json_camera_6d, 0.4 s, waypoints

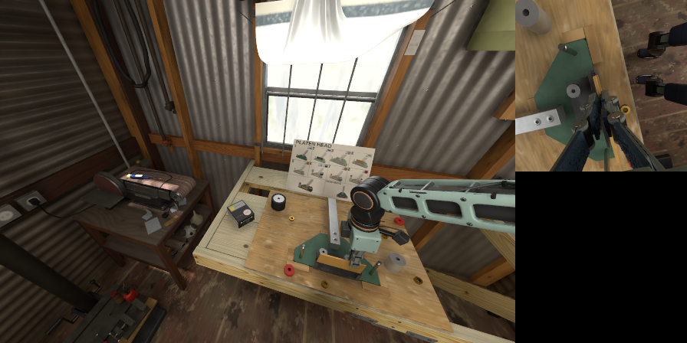R 306 284 546, 15 83 54, -28 56 -78, 4. Base. Camera 689, 0 -81 -58
{"arm": {"position": [0.306, 0.284, 0.546], "rotation": [0.948, 0.029, -0.316, -0.278, 0.557, -0.782], "gripper": 0.004}, "base": [0.000, 0.000, 0.000]}

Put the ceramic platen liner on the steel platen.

{"arm": {"position": [0.312, 0.289, 0.557], "rotation": [0.949, 0.046, -0.313, -0.285, 0.552, -0.783], "gripper": 0.000}, "base": [0.000, 0.000, 0.000]}
